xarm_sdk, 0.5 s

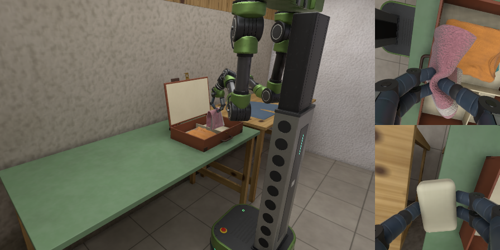R 425 -451 203, -1 0 -100, -30 95 0, 41, tips 0 -28 144, 12 30 146, -12 30 146. L 357 6 243, -4 0 -100, 99 12 -4, 1, tips 0 9 142, 12 -10 145, -12 -9 144. Base. Camera -458 1186 665, 63 -69 -35, -73 -68 2
right.set_servo_cartesian([424.5, -451.2, 202.5, -179.9, -0.5, -162.7])
right.set_gripper_position(277)
right.move_thumb(0.0, -28.4, 144.4)
right.move_index(11.5, 29.7, 146.1)
right.move_middle(-11.5, 30.0, 145.8)
left.set_servo_cartesian([357.0, 5.5, 242.9, -177.5, -0.6, 96.7])
left.set_gripper_position(10)
left.move_thumb(0.0, 8.6, 141.7)
left.move_index(11.5, -10.5, 144.6)
left.move_middle(-11.5, -9.5, 144.4)
base.move(0.0, 0.0, 0.0)

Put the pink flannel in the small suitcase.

right.set_servo_cartesian([411.5, -479.8, 202.3, -179.9, -0.4, -165.5])
right.set_gripper_position(177)
right.move_thumb(0.0, -17.6, 142.0)
right.move_index(11.5, 20.0, 144.1)
right.move_middle(-11.5, 21.2, 144.3)
left.set_servo_cartesian([329.2, -45.4, 242.9, -175.7, -0.3, 95.0])
left.set_gripper_position(0)
left.move_thumb(0.0, -13.8, 128.3)
left.move_index(11.5, 9.3, 135.4)
left.move_middle(-11.5, 9.1, 134.7)
base.move(0.1, -0.1, 0.0)
